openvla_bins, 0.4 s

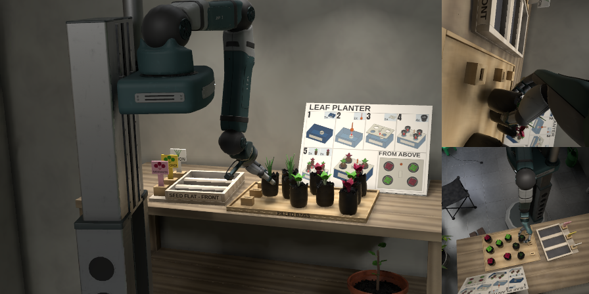R 147 98 2012, 73 60 32, -24 -21 95, 46, tips 15 15 125, 21 76 125, 5 76 125. Base. Camera 634, -4 -97 -22

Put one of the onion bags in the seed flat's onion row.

91 93 163 127 102 122 82 128 128 128 128 128 128 128 128 128 128 128 128
